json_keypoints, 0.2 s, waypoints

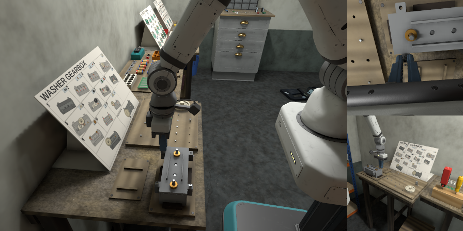R 537 109 72, 0 0 -100, -8 100 0, 8. Base. Camera 429 581 517, 13 -81 -57, -99 -17 1
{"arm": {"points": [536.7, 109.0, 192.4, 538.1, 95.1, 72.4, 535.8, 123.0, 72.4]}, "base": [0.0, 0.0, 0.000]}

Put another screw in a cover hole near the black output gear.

{"arm": {"points": [537.0, 109.1, 185.2, 538.2, 96.6, 65.2, 536.1, 121.6, 65.2]}, "base": [0.1, 0.0, 0.000]}
